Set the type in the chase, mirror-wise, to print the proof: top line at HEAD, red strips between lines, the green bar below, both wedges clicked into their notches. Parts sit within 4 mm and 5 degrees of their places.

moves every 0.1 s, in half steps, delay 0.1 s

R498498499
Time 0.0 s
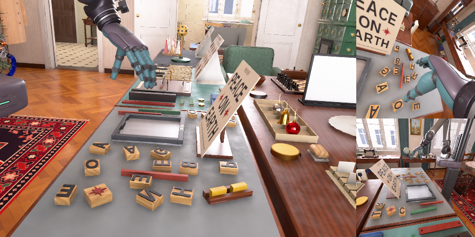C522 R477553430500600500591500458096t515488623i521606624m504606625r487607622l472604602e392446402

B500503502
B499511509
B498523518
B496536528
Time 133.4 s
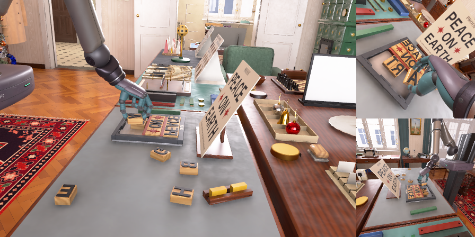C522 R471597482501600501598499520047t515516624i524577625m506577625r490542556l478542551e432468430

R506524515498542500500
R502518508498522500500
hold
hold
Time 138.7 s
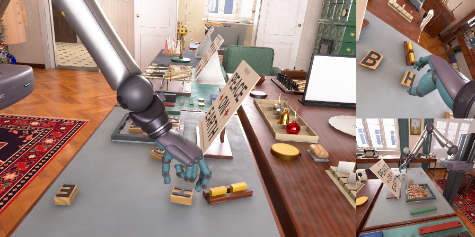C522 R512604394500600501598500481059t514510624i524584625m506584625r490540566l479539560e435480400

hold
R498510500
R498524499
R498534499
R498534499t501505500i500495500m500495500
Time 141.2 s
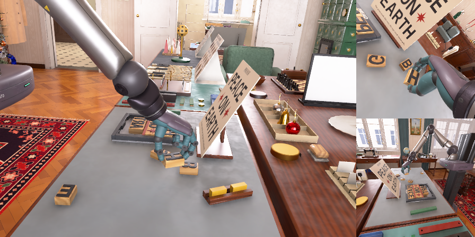C522 R505598417500600500590500543047t515516624i524577625m506577625r490541557l478542552e425480385

R457498625502400500500e525544486
R457498625502400500500
R457498625502398500500
R457498625501400498500
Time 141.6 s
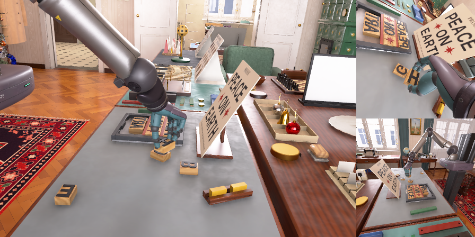C522 R498597436500600500555500584047t515516624i524577625m506577625r490542556l478542551e428485383

R457498625501400498500
R457498623502400500500
R457498623500400500500
R459498623500400500500
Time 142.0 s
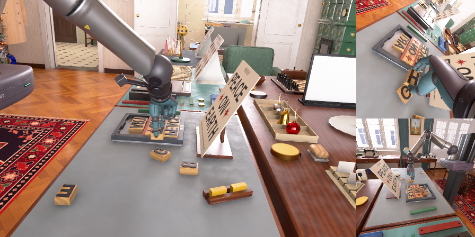C522 R492597456501600501503499600047t515516624i524577625m506577625r490542556l478542551e437492388

R457498623500402500500
R457498625500402500500t502512499r499501500
R457498623500402500500
R459498623500400500500
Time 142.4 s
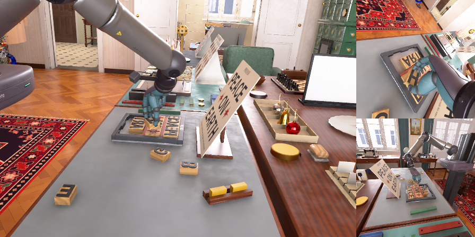C522 R485597476501600501450499587047t515516624i524577625m506577625r490542556l478542551e447499401

R457498623502400500500
R459498623502402500500
R458496621502404500500
R461502606500414498500
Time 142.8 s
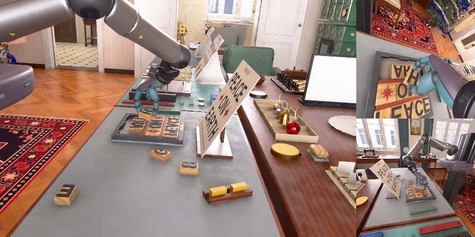C522 R479597495500600502412499548047t516516624i524577625m506577625r489543556l478542551e455507423

R468514581500434498500
R479518552500456498500
R489514525
R496506509
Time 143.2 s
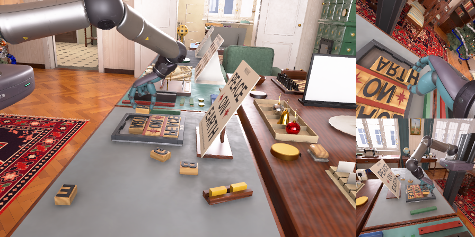C522 R474599510500600502400500509047t516516624i524577625m506577625r489543556l478542551e456513443

hold
R498500499500500500500
R498498499
R498500499
R497504497506500501500
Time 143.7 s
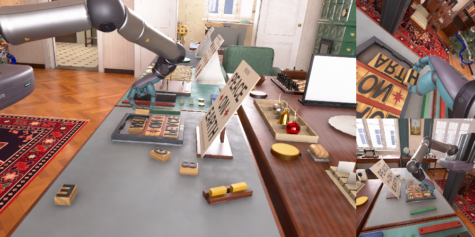C522 R474600512500600502400500505047t516516624i524577625m506577625r489543556l478542551e456514446

R495512495512500499500
R495522495512500499500
R497526495
R497522495
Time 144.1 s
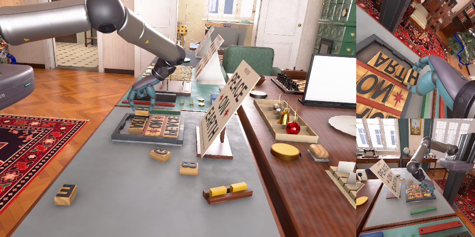C522 R473602511500600507400500505047t516516624i524577625m506577625r489543556l478542551e457515443

R498514492502500500500
R498508492
R497508495498500499500
R494510499490500492500
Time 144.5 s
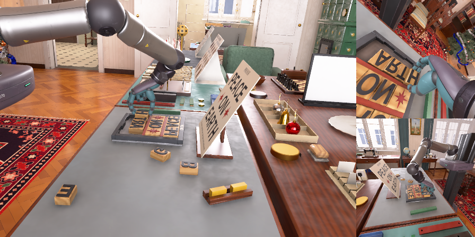C522 R473605511500600508400500505047t516516624i524577625m506577625r489543556l478542551e457516442

R493512504482500484500
R491508504483500479500
R491506504489500478500t500509499i499496500m500496500
R492502500496500482500t500503500i500499500m500499500
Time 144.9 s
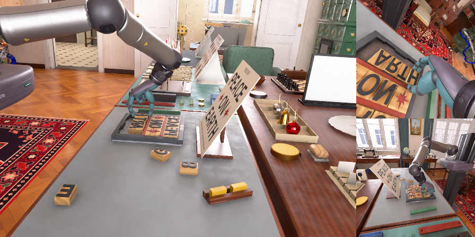C522 R473607511506600501400506505047t516516624i524577625m506577625r489543556l478542551e456515446

R492502500499500486500t500499500i500501500m500501500
Rt500497500i500503500m500503500
Rt500496500i500504500m500504500
hold
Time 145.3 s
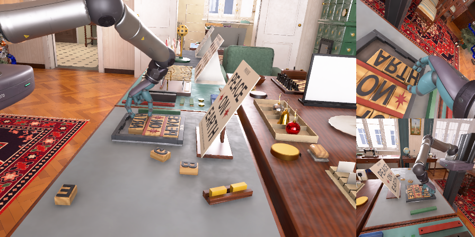C522 R472607511515599499401515505050t516514625i524579626m507579625r489543556l478542551e455511446

Ri500502500r500498503l501499504
Rr501497504l500499503
Rr500500505l501498506
Rt499500500r500500503l500500503
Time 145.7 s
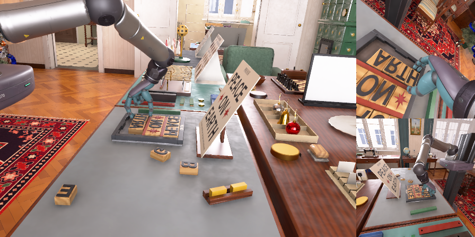C522 R472607511515599499401515505056t516511625i524582626m507582625r490541559l478541553e455511446

Rr500500502l500500503
R499498496r500500502l500500502
Rr500500502
Rr500500502
